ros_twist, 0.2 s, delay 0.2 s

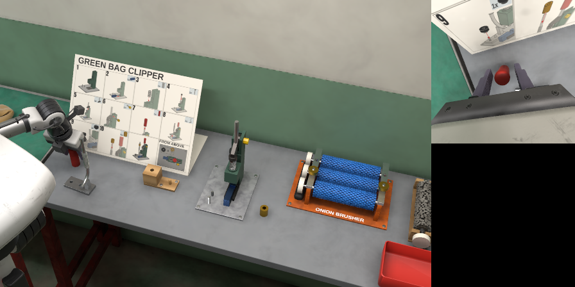R 646 284 46, 28 8 -96, 24 -97 -1, 48. Base. Camera -159 -794 1291, 60 41 -69, 57 -82 1

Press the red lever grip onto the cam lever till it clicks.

twist: {linear: {x: 0.000, y: 0.000, z: 0.000}, angular: {x: 0.00, y: 0.00, z: 0.00}}
gripper: {position: 0.000}
cmd_vel: {linear: {x: 0.000, y: 0.000}, angular: {z: 0.00}}
